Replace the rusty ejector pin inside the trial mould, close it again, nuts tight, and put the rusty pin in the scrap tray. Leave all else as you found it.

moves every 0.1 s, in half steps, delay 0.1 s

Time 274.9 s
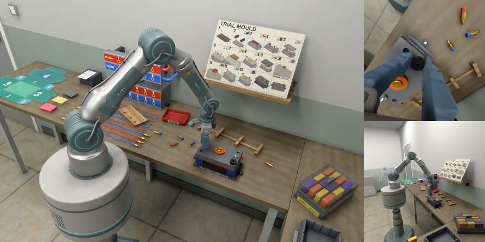C537 R534739522500600508513492599028e480599492

R511496489500616498500
R509496487500614498500
R507496485500612498500
R503496484498612498500
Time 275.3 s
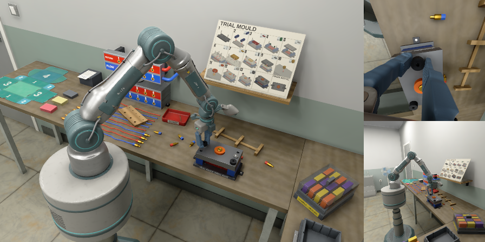C537 R537739521507600505584492553028e480599492

R499496482498616500500
R497496482500616500500
R495496486500592500500
R493496490498560500512
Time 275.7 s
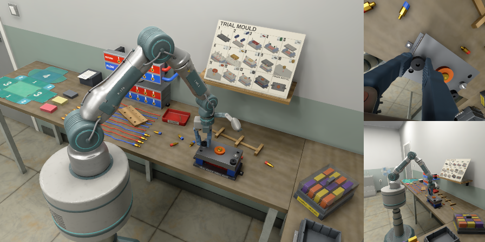C537 R538739518508600499598492481029e479599493

R498496494498532500500
R500496496498508500500
R504498504500460500500
R507498512500412500500
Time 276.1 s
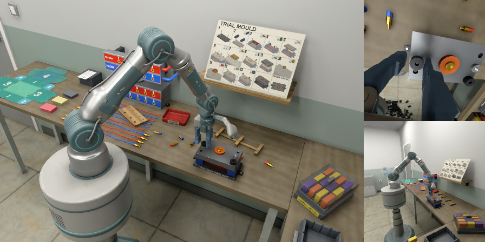C537 R538739516507600495583492445041e480599493

R505498516500388500500
R499496520500382498500
R491496521500380498500
R487496519502380500500
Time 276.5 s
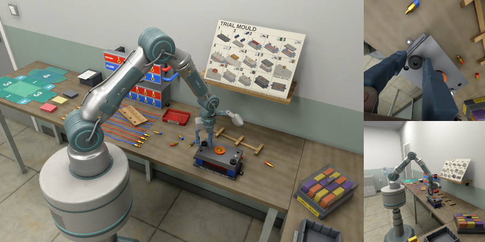C537 R539739519508600501598492517041e480600493

R485498515502382500500
R483498511502382500500
R479498509500380500500
R478496505500380500500
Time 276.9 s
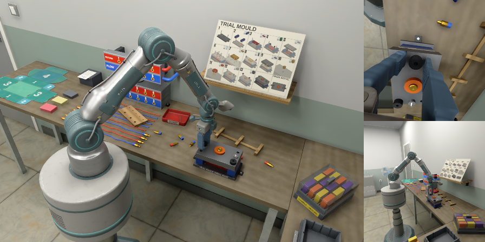C537 R537739523504600507549492587041e480599492

R476496500500382502500
R478498495500382502500
R479498491500382500500
R481498487500382500500
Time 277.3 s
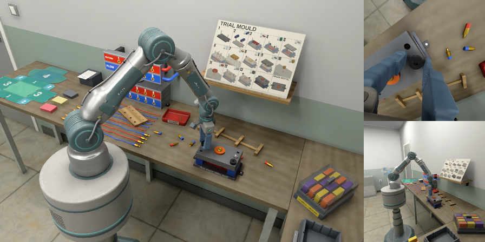C537 R532739523497600507463492593041e480600492

R483496483500382502500
R489498481500382502500
R493498480500382500500
R497498478498380500500
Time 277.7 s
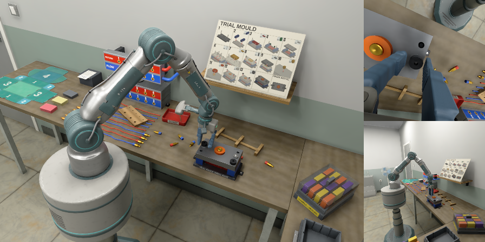C537 R529739520492600503405491530041e480600492

R501496480498380500500
R505498482498382500500
R509498483498382500500
R513498485498382500500
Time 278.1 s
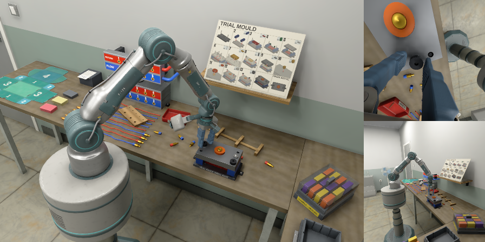C537 R530739516493600496417492444041e480600492

R515496491500382498500
R516498495500384498500
R512496499500408498500
R506496504498440498477
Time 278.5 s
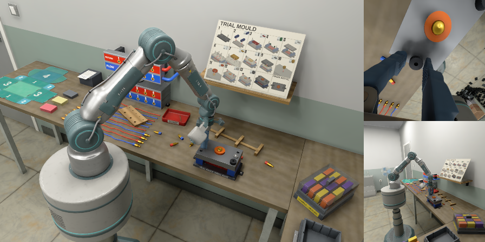C537 R534739514499600492491492401041e480600493

R502496506500470498500
R498498506500490500500
R496498504
hold
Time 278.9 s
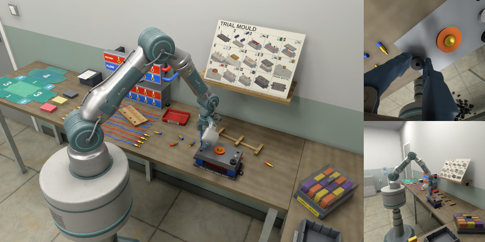C537 R535739515502600492520492402029e480600493

hold
hold
hold
R490498501500550498500
R484498501500600498500
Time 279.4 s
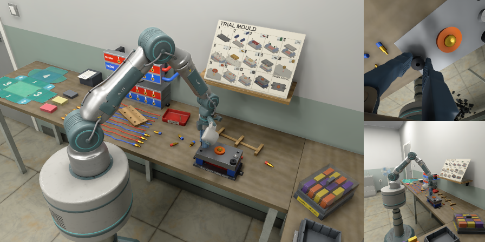C537 R535739515501600491516491402028e480600493

R482498505500618500500
R484498507500618502500
R487498511502620502500
R489498513502620500500
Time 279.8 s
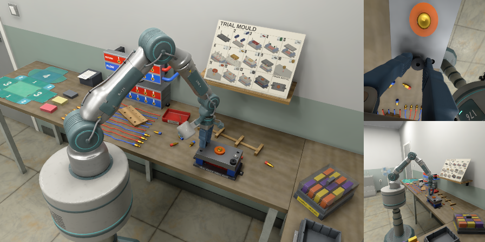C537 R532739515495600493435491424028e481600493

R491498515502620500500
R495498516502620500500
R499498518502620500500
R503498518502620500500
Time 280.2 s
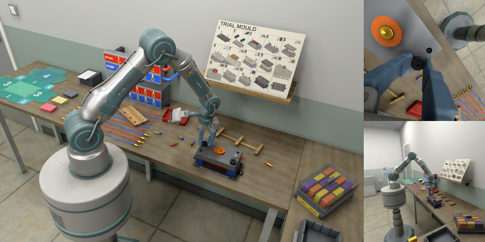C537 R530739518491600499400491503028e481601493

R505498516502620500500
R509498513502620500500
R511498511502620498500
R513498509502620498500
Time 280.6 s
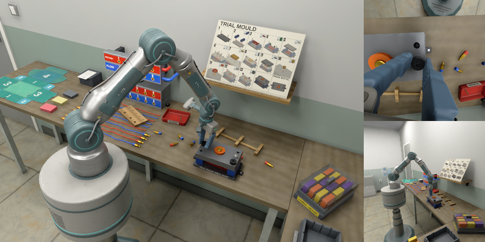C537 R532739521494600506440492580028e481600492

R514498505502618498500
R514498501502618498500
R514498497500618498500
R514498493500618498500
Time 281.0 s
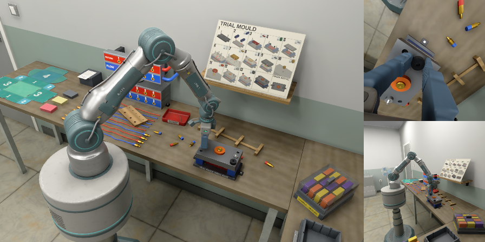C537 R534739522500600508513492599028e480599492

R511498491500616498500
R509498487500614498500
R505498486500614498500
R503498484500614498500
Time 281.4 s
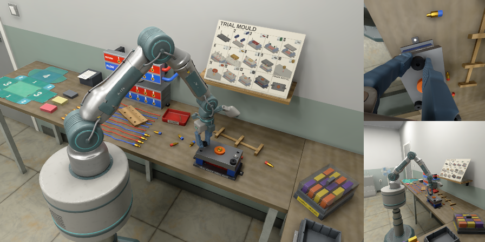C537 R537739521507600505584492553028e480599492

R499498484500614500500
R497498484500614500500
R495498486498592500500
R495498492498562500513
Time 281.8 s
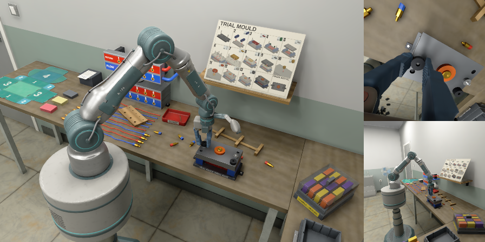C537 R538739517508600498593492463028e480599493

R498498494498532500500
R502498496500508500500
R506498502500462498500
R507496512500412498500
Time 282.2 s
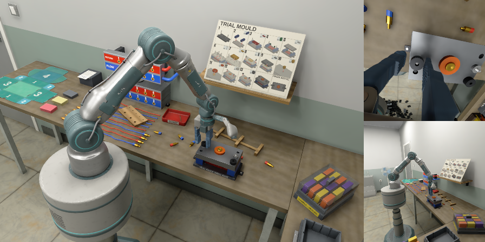C537 R538739516507600496585492448041e480600493

R503496518500386500500
R499496520500382500500
R493498518500380500500
R489498519502380500500
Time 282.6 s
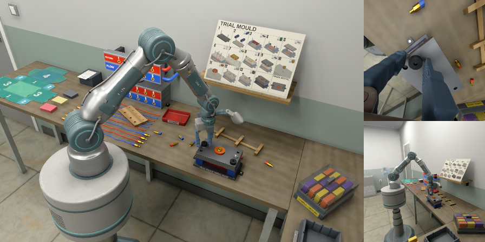C537 R539739519508600501598492517041e480600493

R485496517502382500500
R481496513502382500500
R478498507502380500500
R478498503502380500500
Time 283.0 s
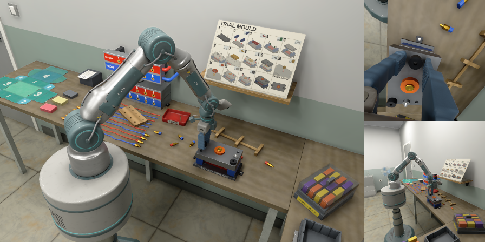C537 R536739523503600508539492592041e480600492

R478498499500382500500
R476496496500382500500
R477496491500382500500
R481498487500382502500
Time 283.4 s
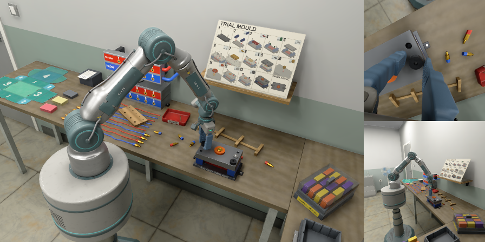C537 R532739523497600508463492592041e480600492

R485498485500382502500
R489498481500382500500
R493498478498382500500
R497498478498382500500
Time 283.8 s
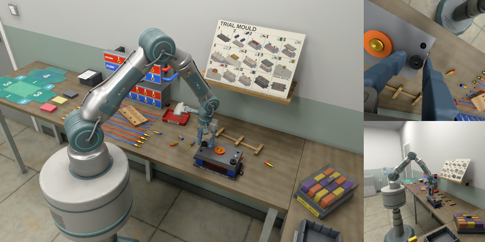C537 R529739519492600502402492519041e481600492

R503498480498382500500
R505496480498382500500
R509496483498382500500
R511498487500382500500
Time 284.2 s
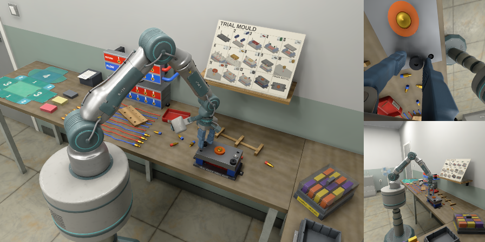C537 R530739515493600495424491436041e481600492

R515498491500382498500
R516498493498384498500
R512496499498406498500
R506496506500438498477
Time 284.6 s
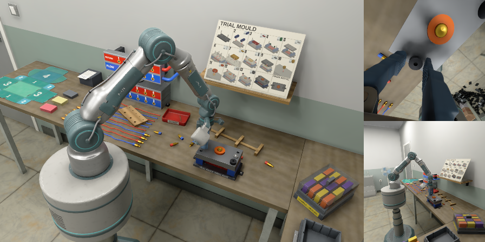C537 R534739513499600492490492401041e480600493

R503496508500470498500
R498498506
R496498504500500500500
hold
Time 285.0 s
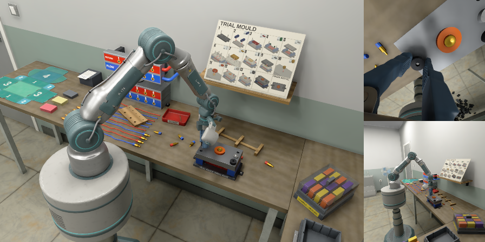C537 R535739515502600491520491402029e480600493

hold
hold
hold
R490498501500548500500
R484498501500596500500
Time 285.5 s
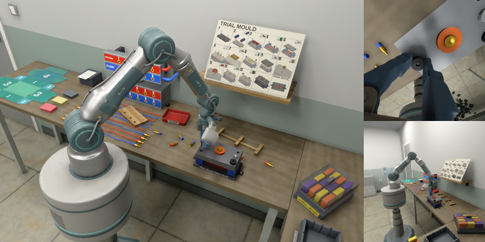C537 R535739515501600491516491402028e480600494

R482498503500616500500
R482498507500618500500
R485498511502618500500
R487498513502616500500
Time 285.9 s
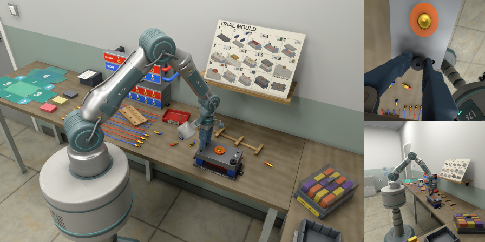C537 R532739515495600493436491424028e481600493

R491498515502616500500
R493498517502618500500
R497498518502618500500
R501498518502616500500
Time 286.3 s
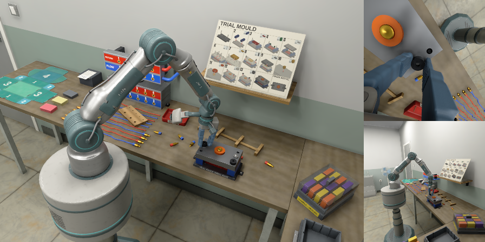C537 R530739518492600498401491489028e481601493

R505498516502616500500
R509498515502618498500
R511498513502618498500
R513498509502618498500
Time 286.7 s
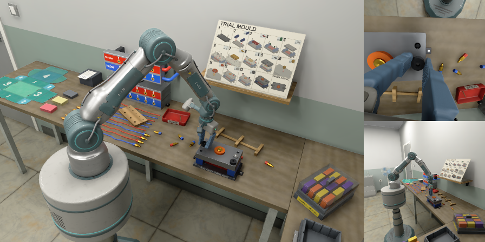C537 R531739521494600505436492576028e481600492

R514498505502616498500
R516498503502616498500
R516498499502616498500
R514498495500612498500
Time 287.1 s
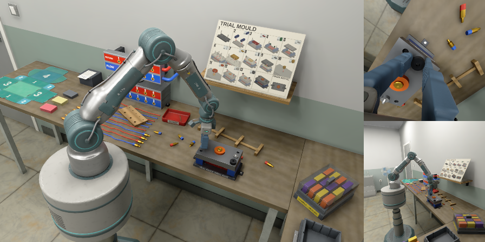C537 R534739522499600508506492599028e481600492

R510498493500588498500
R506498494500562498500
R504498494500548498500
R502498496500546498500
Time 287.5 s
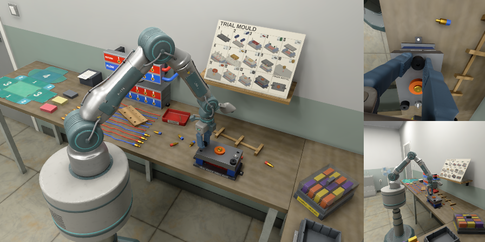C537 R537740521505600506570492571028e480599492

R502498496500546498500
R502496496500546498500
R502496496500548498500
R502498496502548498500
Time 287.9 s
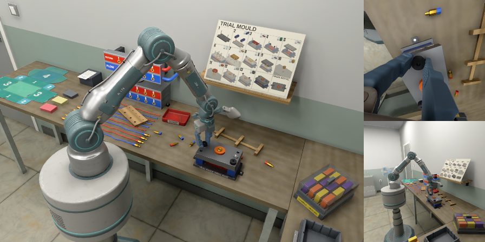C537 R537740520507600503589492544027e480599492

R502498494502548498500
R500498494500548498500
R500498496500538498500
R500498498500526498500
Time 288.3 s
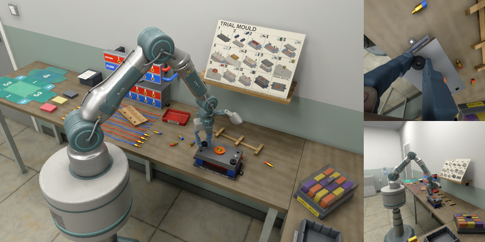C537 R538740519508600501599492514027e480599492

R496498500500494500500
R496498502
hold
hold
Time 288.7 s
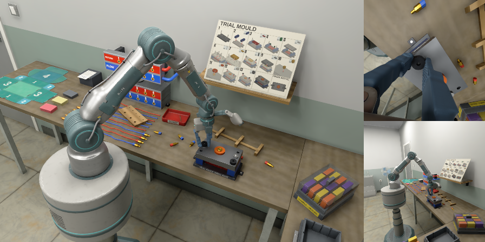C537 R538740519507600501599493514027e480599493

hold
R502498502500500498511
R504498504502500496500
hold
R502498500
hold
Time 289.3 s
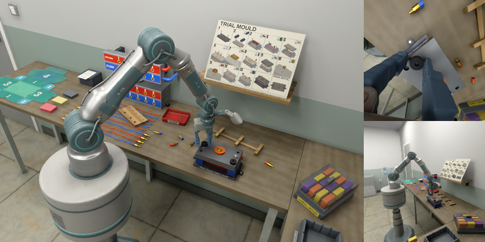C537 R539740519509600501599491514038e480599493

hold
hold
hold
R496478500500496500500
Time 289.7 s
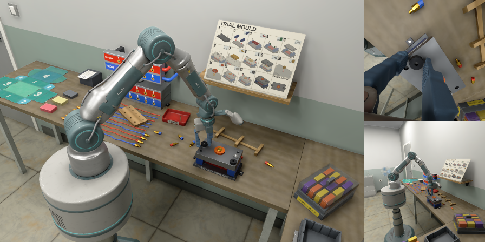C537 R539740519509600501599491514038e480599492

R496460500500486500500
R502452494500462500500
R507458487500436500500
R515470479500420500500
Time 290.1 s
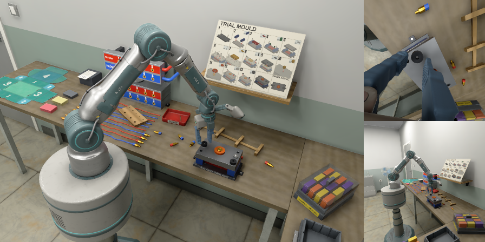C537 R539732518509600503594491533038e477596490

R518484475500412500500
R520492471500408500500
R520494473500408500500
R518496473500406500500
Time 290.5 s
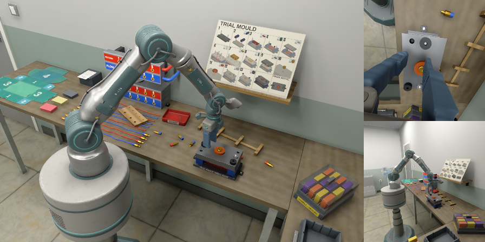C537 R543729514505600507561491579038e478595485

R518496473500406500500
R516498473500406500500
R518496473500408500500
R518496471500408500500
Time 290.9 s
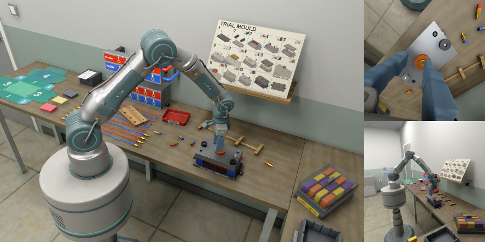C537 R548729507499600509487491599038e482597481

R518496471500406500500
R518496471500406500500
R520496469500408500500
R520496467500410500500
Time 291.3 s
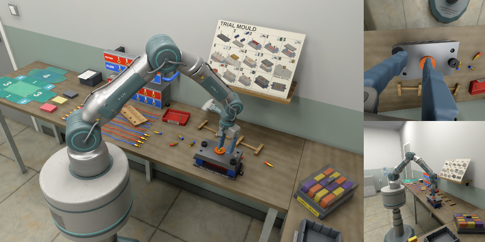C537 R553729501493600506426491567038e486601479

R522496464500414500500
R522498466498424500500
R522502466498440500500
R518510475498464500500
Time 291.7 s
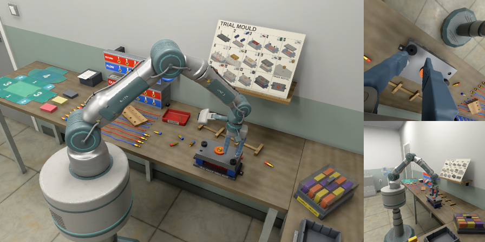C537 R557729494491600502402490518038e490604477

R513522481500486498500
R505524490500498498500
R498520496
R496510500
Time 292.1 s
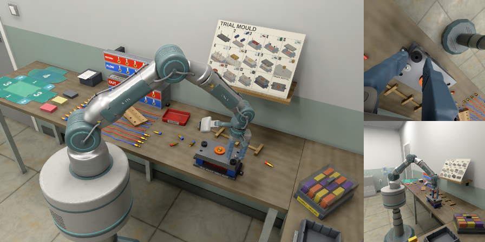C537 R561734490491600500400491502038e493608475

hold
hold
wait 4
R498512500
R500528498
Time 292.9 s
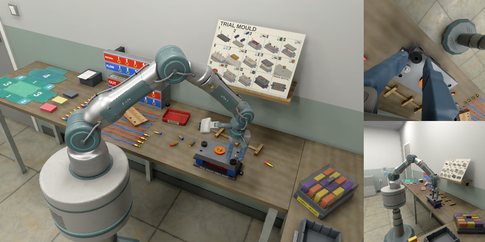C537 R561735490491600500400491502038e494609476

R500532498
R500524498
R500512500
R502502500
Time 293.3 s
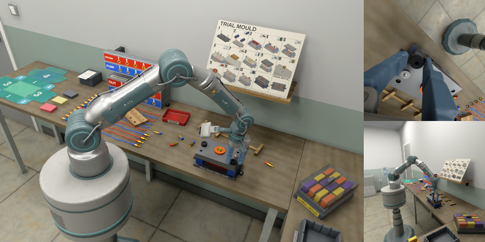C537 R561741490491600500400491502038e497613476

hold
hold
R498498500500500500482
hold
hold
